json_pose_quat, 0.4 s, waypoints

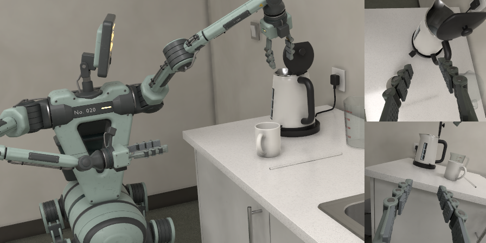R 369 156 52, -11 99 0, 99 11 0, 53. L 446 560 294, -42 30 -86, 1 95 33, 53. Camera 2044 -277 642, -92 28 -28, 32 94 -8
{"right": {"position": [0.369, 0.156, 0.052], "rotation": [0.527, -0.472, -0.527, -0.471], "gripper": 0.053}, "left": {"position": [0.446, 0.560, 0.294], "rotation": [0.210, 0.033, -0.964, -0.162], "gripper": 0.053}}

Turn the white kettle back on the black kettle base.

{"right": {"rotation": [0.525, -0.472, -0.530, -0.470]}, "left": {"position": [0.451, 0.505, 0.295], "rotation": [0.215, 0.031, -0.963, -0.161]}}
